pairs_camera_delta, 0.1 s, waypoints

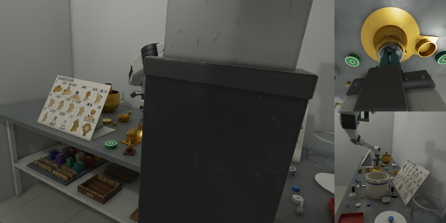R -119 50 1159, -9 96 28, -20 26 -94, 9. Base. Camera 469, 9 -96 -28

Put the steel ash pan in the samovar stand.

position x=-1 y=+15 z=+4 rotation rx=-0.1 ry=-0.5 rz=-0.5 grip=-9 | base forward=+1 left=+0 turn_left=+0.0
